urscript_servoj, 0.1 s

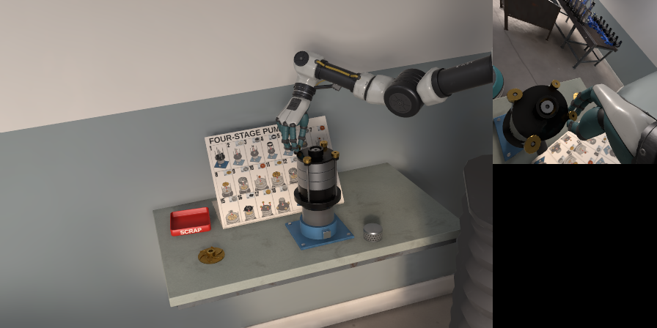R joints 55 28 48 54 -99 -77, 573 -393 283, 0 0 -100, 41 91 0, 14, tips 14 32 124, 24 60 125, 6 60 125, -10 43 56, -22 42 51. Torso joints 446. Base. Camera 259 943 880, 30 -85 -43, -95 -29 -9
servoj([0.9557, 0.4856, 0.8374, 0.9355, -1.7257, -1.3388])
rq_move(219)
set_thumb([0.014, 0.032, 0.124])
set_index([0.024, 0.060, 0.125])
set_middle([0.006, 0.060, 0.125])
set_ring([-0.010, 0.043, 0.056])
set_little([-0.022, 0.042, 0.051])
set_torso([0.446])
set_base([0.000, 0.000, 0.0000])

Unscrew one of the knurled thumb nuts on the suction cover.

servoj([0.9571, 0.4849, 0.8346, 0.9325, -1.7245, -1.3379])
rq_move(255)
set_thumb([0.014, 0.036, 0.123])
set_index([0.023, 0.058, 0.124])
set_middle([0.006, 0.058, 0.124])
set_little([-0.021, 0.041, 0.051])
set_base([0.000, 0.000, 0.0002])
